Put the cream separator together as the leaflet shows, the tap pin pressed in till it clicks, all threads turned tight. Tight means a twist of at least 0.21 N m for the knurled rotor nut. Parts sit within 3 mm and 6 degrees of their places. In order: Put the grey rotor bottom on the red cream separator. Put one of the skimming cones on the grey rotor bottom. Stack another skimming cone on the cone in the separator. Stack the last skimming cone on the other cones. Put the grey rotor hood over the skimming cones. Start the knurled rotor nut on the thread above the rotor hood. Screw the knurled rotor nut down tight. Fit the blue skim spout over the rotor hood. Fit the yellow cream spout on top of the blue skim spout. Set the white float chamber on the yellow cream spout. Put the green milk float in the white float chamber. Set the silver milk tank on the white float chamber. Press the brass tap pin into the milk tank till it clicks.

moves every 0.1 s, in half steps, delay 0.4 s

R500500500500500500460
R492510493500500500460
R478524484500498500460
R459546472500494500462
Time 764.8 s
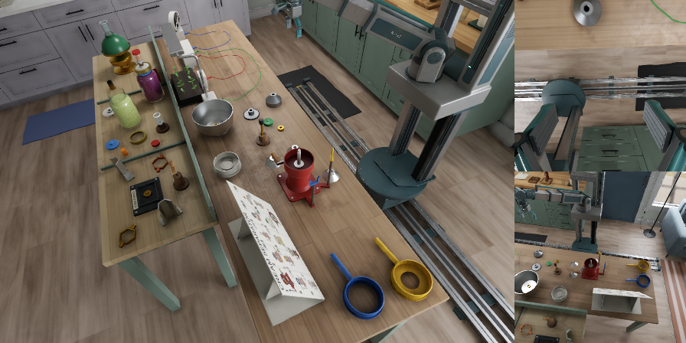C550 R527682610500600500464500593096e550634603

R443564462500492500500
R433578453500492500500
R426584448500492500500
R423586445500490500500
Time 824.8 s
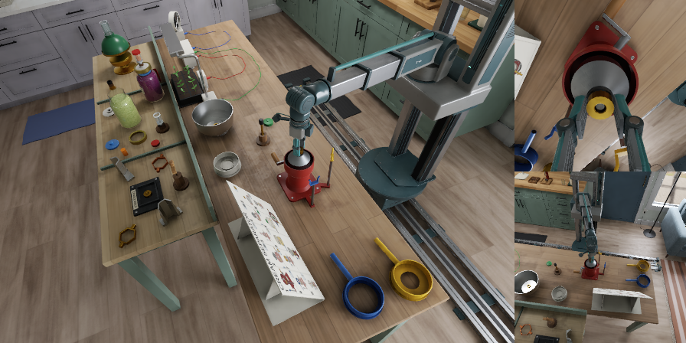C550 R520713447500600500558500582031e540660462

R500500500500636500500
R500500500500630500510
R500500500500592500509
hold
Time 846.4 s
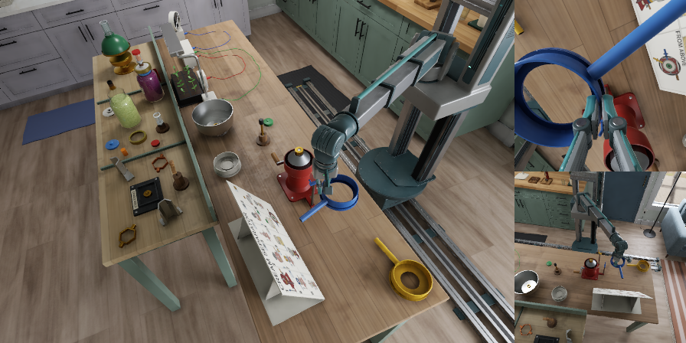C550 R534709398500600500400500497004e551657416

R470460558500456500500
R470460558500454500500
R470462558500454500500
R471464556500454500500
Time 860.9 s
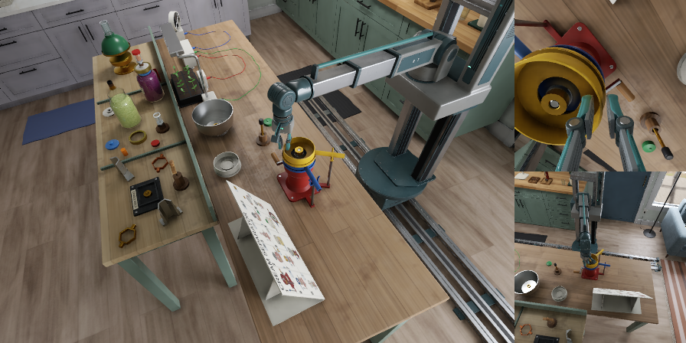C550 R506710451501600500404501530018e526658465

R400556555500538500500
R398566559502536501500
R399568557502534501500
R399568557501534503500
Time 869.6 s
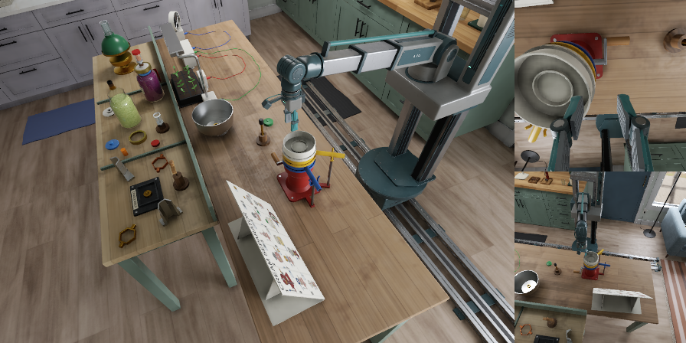C550 R514695466499600500464500593048e535645479

R471570602
R471572602
R471572600
R473572601
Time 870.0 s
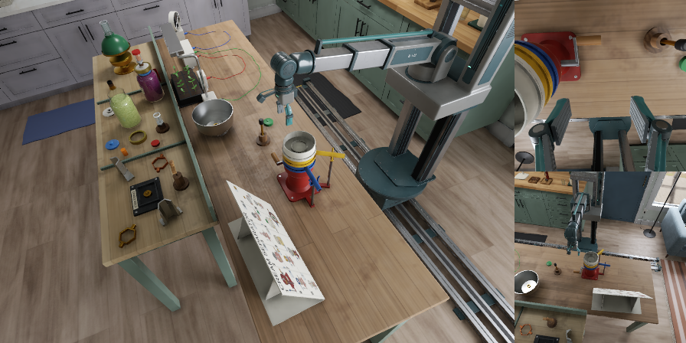C550 R508704484500600500464500593070e530653495

R471572600
R471572602500500500500
R471574600
R471574600
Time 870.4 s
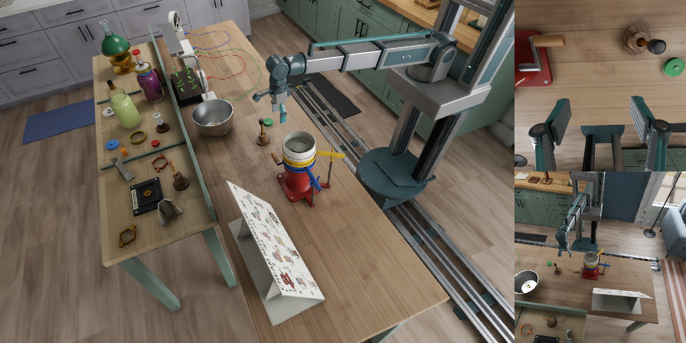C550 R503717502500600500464500593070e526664511

R472576598
R472576598
R473576594
R475574589
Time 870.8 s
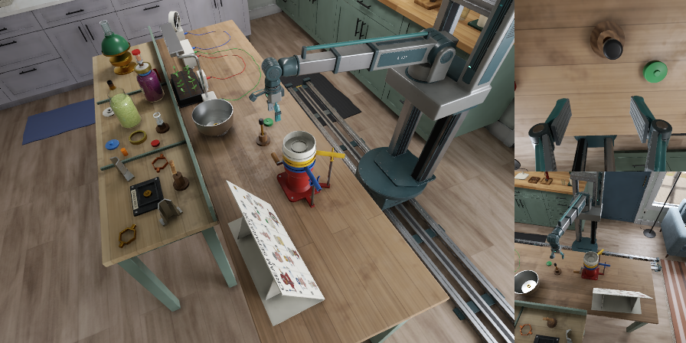C550 R498729520500600499464501593070e522675527

R481564570
R486552550
R491532527
hold
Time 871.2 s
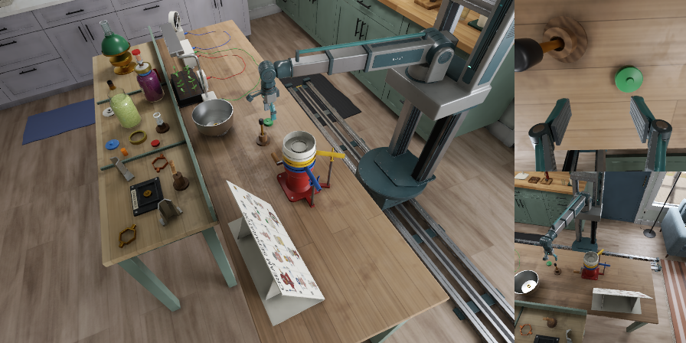C550 R493743538500600499464501593070e518687542

hold
hold
R502520501
R500542500
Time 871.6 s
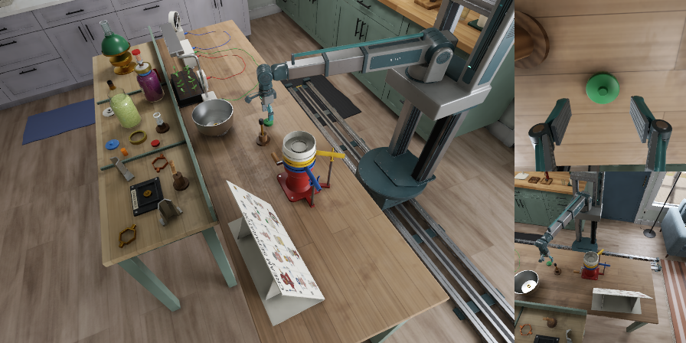C550 R490753548500600499464501593070e515695550

R500554500501500498500
R498550499
R500534500
hold
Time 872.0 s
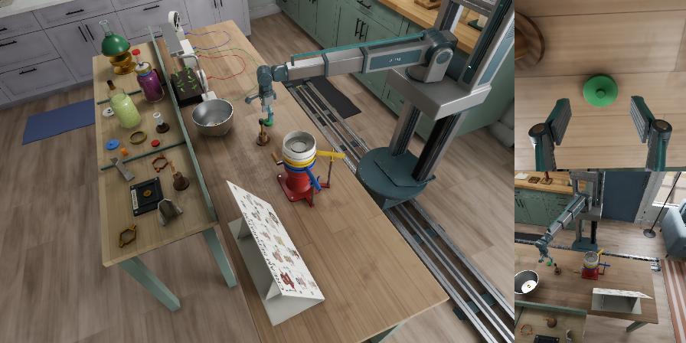C550 R490754548500600500464500593070e515696550

hold
R500500500500500500476
hold
hold
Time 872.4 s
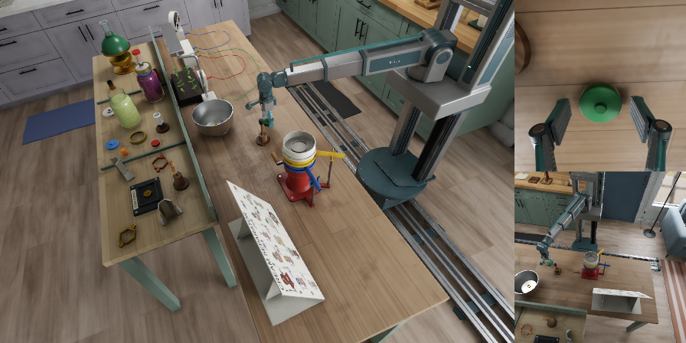C550 R490763548501600500464500593070e514704550

hold
hold
hold
hold
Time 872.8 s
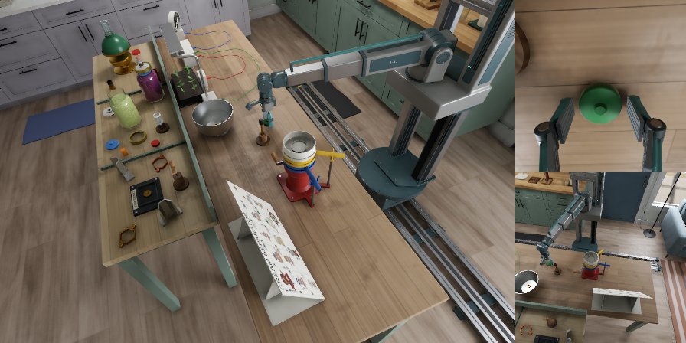C550 R490763548500600500464500593057e514704550

R500500500500500500497
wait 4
R502478494
R504454487
R512426464
R519414441
R524410420
R528410408
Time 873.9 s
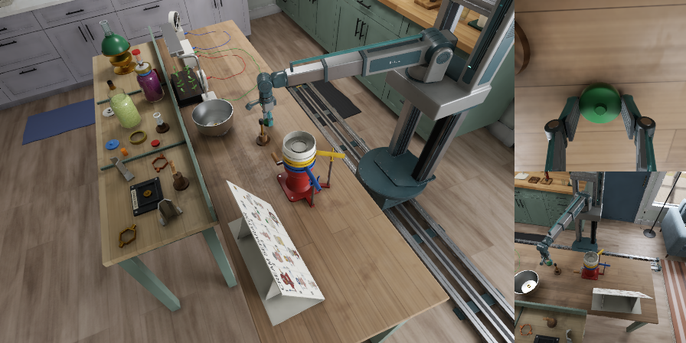C550 R490763548501600500464500593049e514704550

R529412404
R531414401
R529416400
R529418398
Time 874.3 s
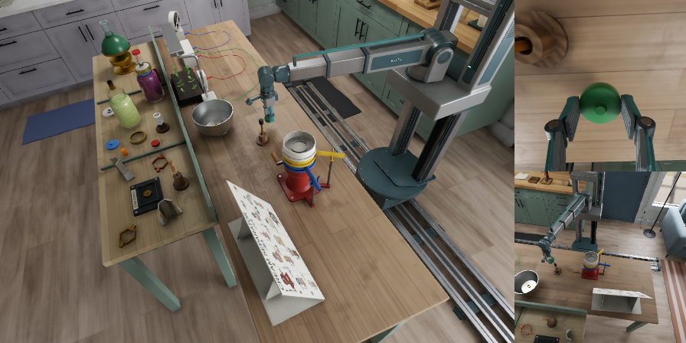C550 R493749539500600500464500593049e517691543

R529420398
R531420399
R532422397
R532422397
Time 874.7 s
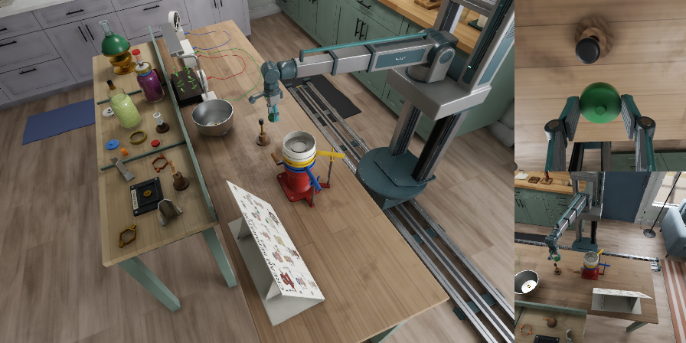C550 R498733522500600500464500593049e522678527

R532422397
R529422398
R530422396
R531424394
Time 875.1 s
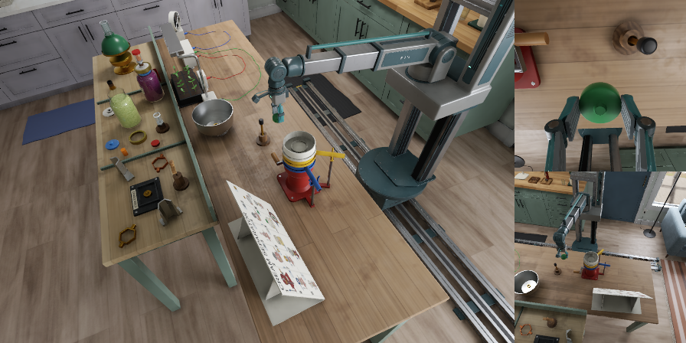C550 R503719504500600500464500593049e526666512

R533426393
R533430393
R534438389
R533448387
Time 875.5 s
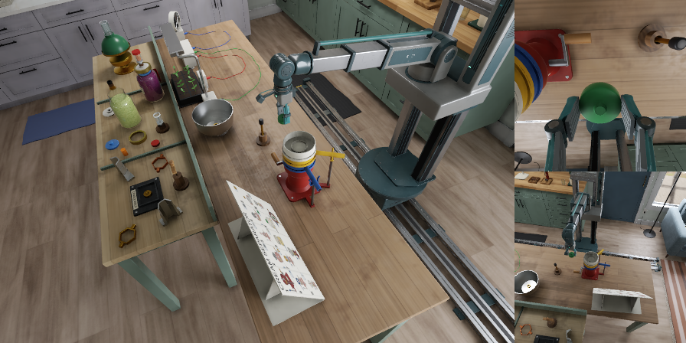C550 R509705485500600500464500593049e531653496

R532474390
R527500404
R520530433
R513544462
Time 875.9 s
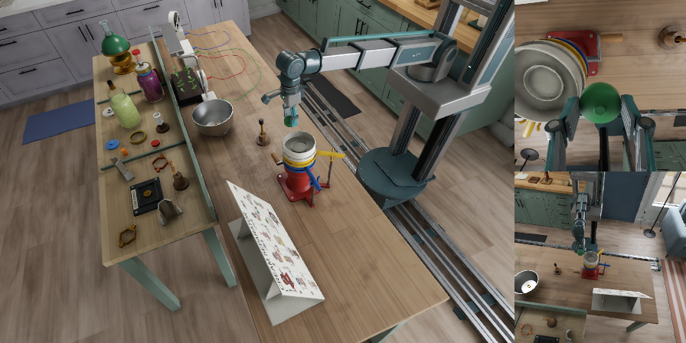C550 R515692466500600500464500593049e535642479

R505538485
hold
hold
hold
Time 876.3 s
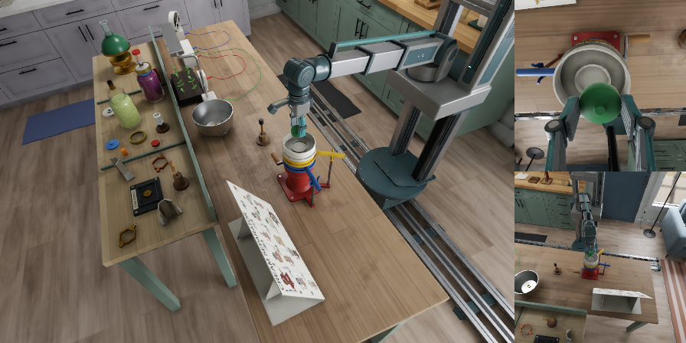C550 R520690449500600500464500593049e539640463

R499516502
R499532502
R499544502
R500546500
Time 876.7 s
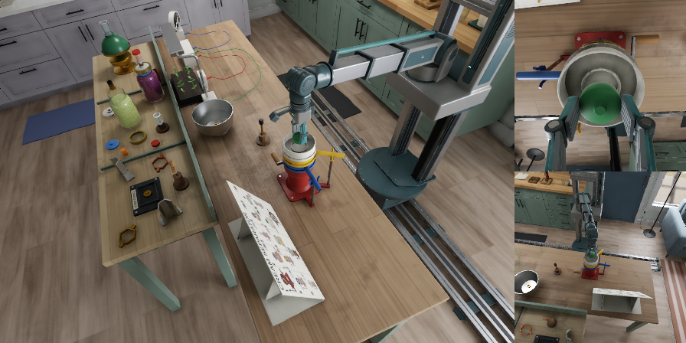C550 R520695447500600500464500593049e539645462

R500538500
R500528500500500500511
R500516500
hold
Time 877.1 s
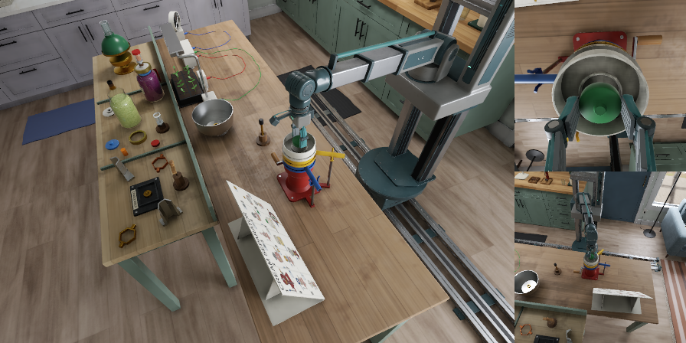C550 R520701447501600500464500593049e539649462

hold
hold
hold
R500474500
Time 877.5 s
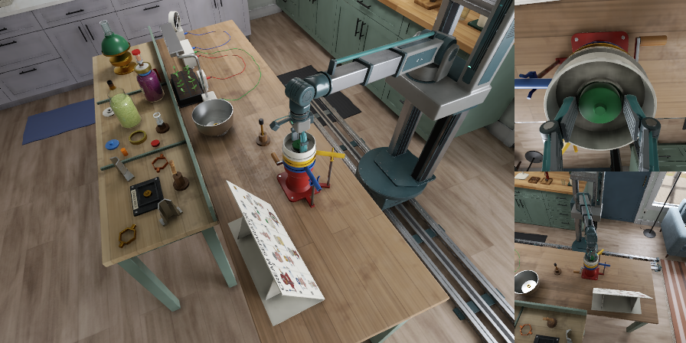C550 R520705447501600500464500593060e539654462

R497450501500500500462
R483434513502500501500
R465438530504500501500
R436460553506500502500
R414486570
R399512583506500502500
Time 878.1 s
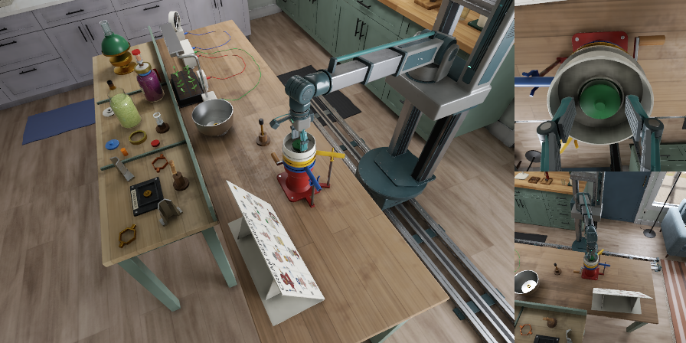C550 R520703447501600500464500593060e539650462

R394528585506500502500
R396540586
R397546584505500504500
R398548584
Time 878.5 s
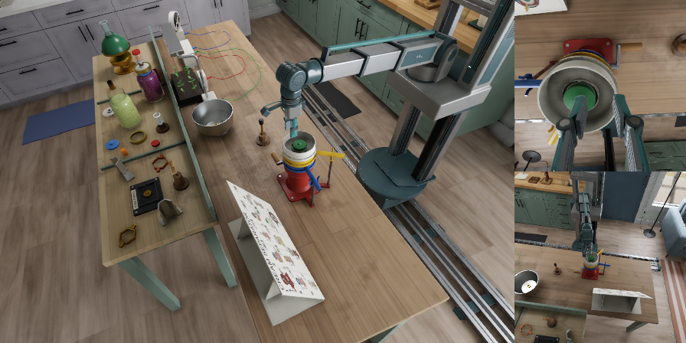C550 R511694455500600502464498593024e531643467

R399550583505500504500
R400552581
R400552581506500502500
R400554581
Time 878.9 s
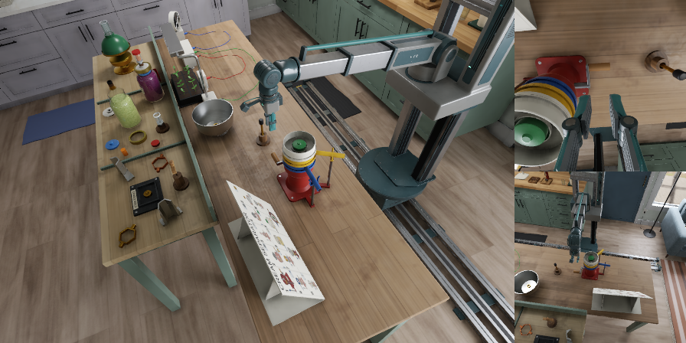C550 R492700470499600505464495593022e515648479

R400554581506500502500
R401554583
R402554581505498504500
R402552581
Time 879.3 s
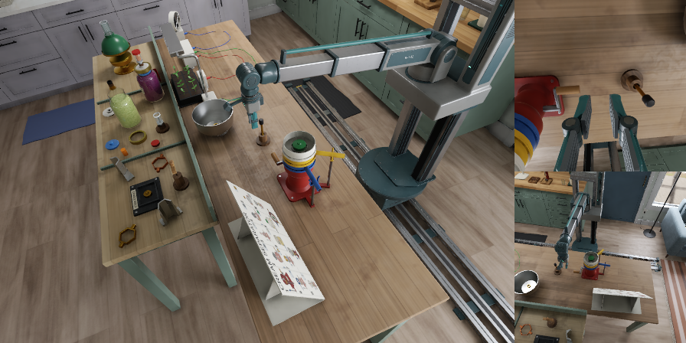C550 R474709485498600507464492593022e499656490

R400554581505500504500
R400552579
R405552576504500501500
R422544565504500501500
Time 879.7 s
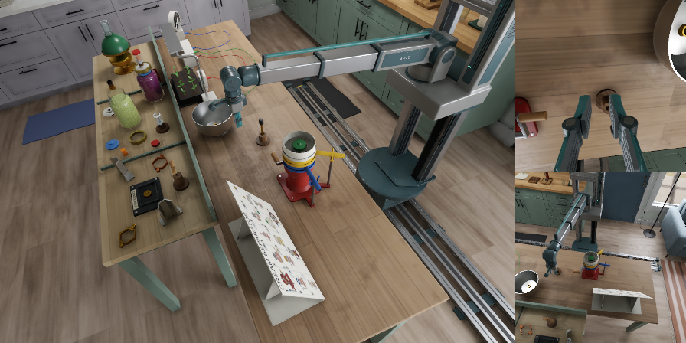C550 R457718499497599510464490593022e482665501

R439532550
R465518529
R485508514
hold
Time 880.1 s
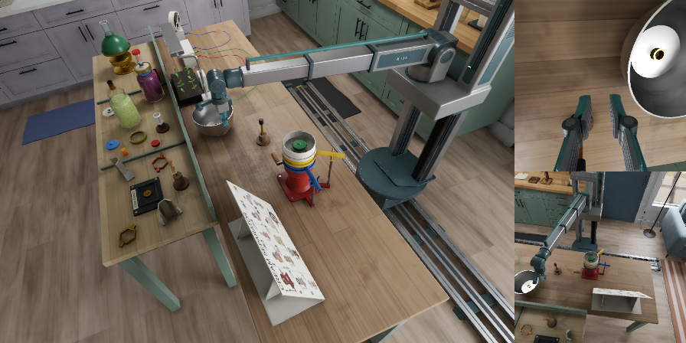C550 R439728513496599512464487592022e466673512

hold
hold
R499516502
R499534504
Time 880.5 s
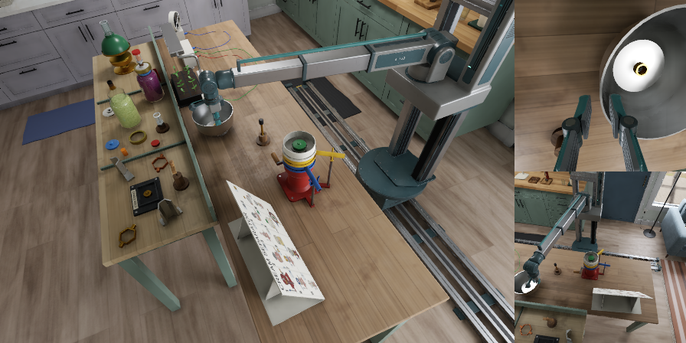C550 R431732520495599513464486592022e458677517

R497552508
R497558508502500501500
R497554508
R498546506
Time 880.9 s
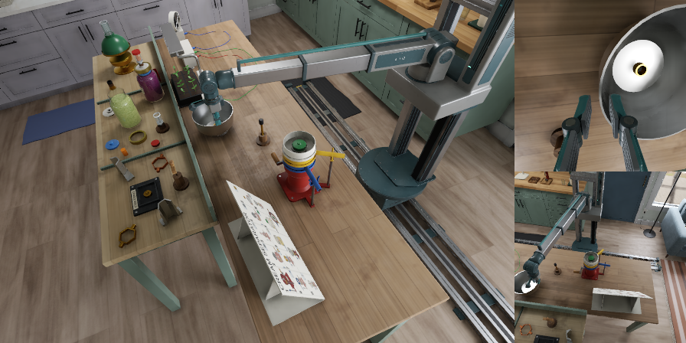C550 R431733520495599514464486592022e459678518

R499528504
hold
hold
R500500500499500502478
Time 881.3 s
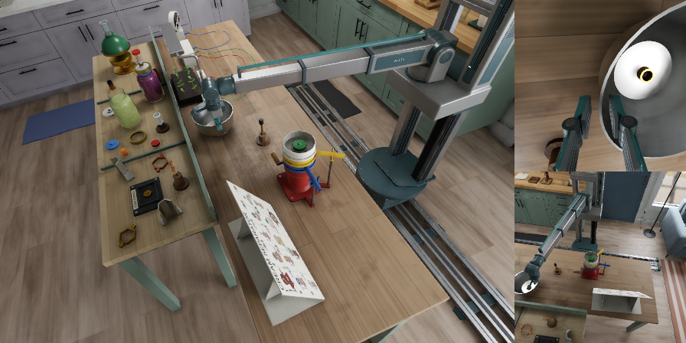C550 R431742521495599514464485592022e458686518

hold
hold
hold
hold
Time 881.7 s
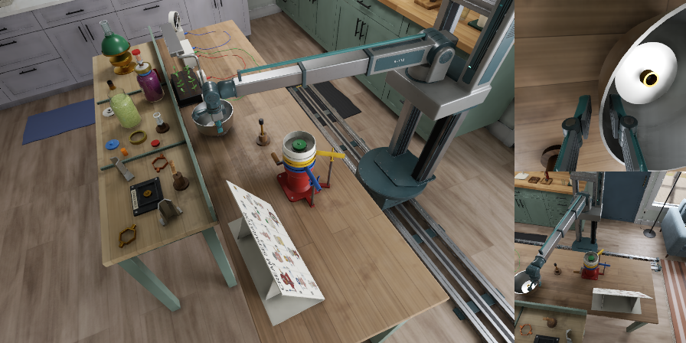C550 R431746522495599514464485592022e458689519

hold
hold
hold
R501476496
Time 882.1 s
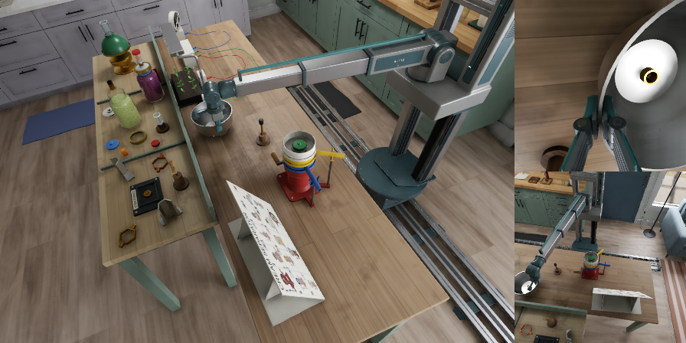C550 R431746522494599514465485592003e459689519

R507450492
R523418476
R543400459
R562398440
R571404431
